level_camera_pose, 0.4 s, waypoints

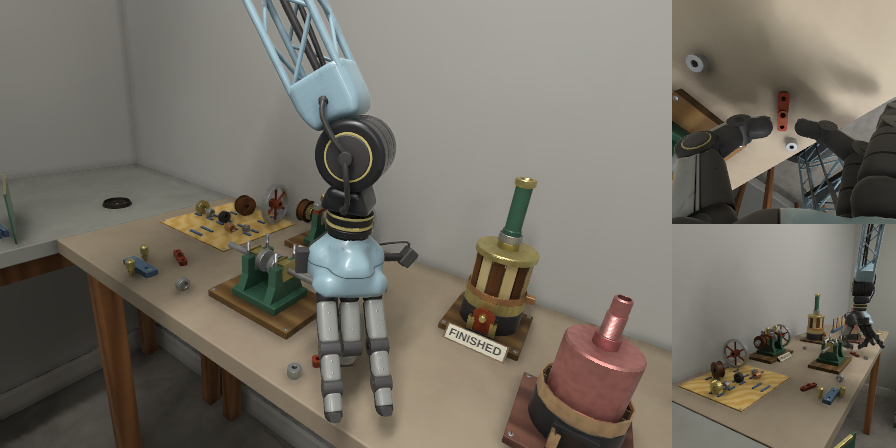R 31 357 446, -1 100 0, 22 0 -98, 25, tips 0 -26 158, 30 123 159, 0 23 160, -30 125 157. Base. Camera 1253, 3 36 93, 100 -9 0
R508589362499600500522500402025t500500500i500500500m500500500r500500500 B500500500

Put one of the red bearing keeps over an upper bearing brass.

R508595362499600500522500402025i500502498
